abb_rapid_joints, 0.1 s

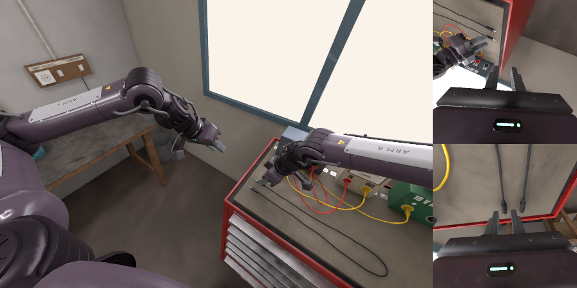R joints 105 12 -127 84 -34 18 95, 554 33 39, 10 36 -93, -96 27 0, 24. L joints 89 74 -75 125 -66 1 138, 490 199 199, 44 -38 -81, 16 93 -34, 24. Torso joints 843. Base. Camera 131 37 587, 66 31 -69, 42 -91 0
T_ROB_R: MoveAbsJ [105.2,12.3,-127.2,83.6,-34.4,18.0,94.9], vmax, fine, tool0;
T_ROB_R: g_MoveTo 24.4;
T_ROB_L: MoveAbsJ [88.8,74.5,-75.5,125.0,-66.1,0.6,137.9], vmax, fine, tool0;
T_ROB_L: g_MoveTo 24.1;
Set_torso [843.2];
Set_base [0.0,0.0,0.0];

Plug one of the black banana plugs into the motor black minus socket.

T_ROB_R: MoveAbsJ [102.2,12.0,-126.3,81.9,-35.3,16.1,93.1], vmax, fine, tool0;
T_ROB_L: MoveAbsJ [88.7,74.6,-75.5,125.1,-66.0,0.5,137.9], vmax, fine, tool0;
Set_base [0.0,-0.1,0.0];
